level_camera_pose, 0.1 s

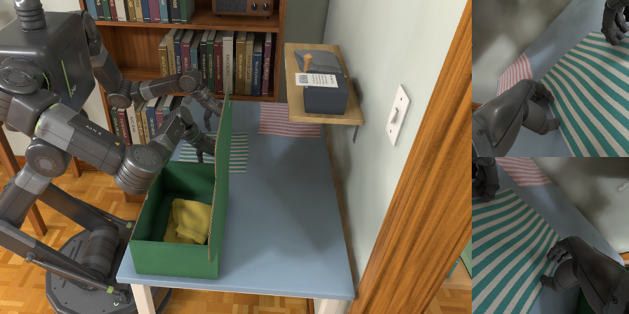R -74 841 1016, -4 100 0, 99 4 10, 38, tips 15 20 124, 21 74 126, 4 73 125, -12 74 122, -28 76 109. L -65 840 1231, -3 100 1, -98 -3 19, 38, tips 15 -20 125, 21 -73 125, 4 -74 125, -13 -74 122, -27 -76 109. Base. Camera 1623, 1 62 78, 100 -1 0
R481710504496600500599504510038t500500500i500500500m500500500r500500500l500500500 L484710558497600501402497519038t500500500i500500500m500500500r500500500l500500500 B500500500

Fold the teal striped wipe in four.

R481711504496600500599504510038 L484711558497600501402497519038
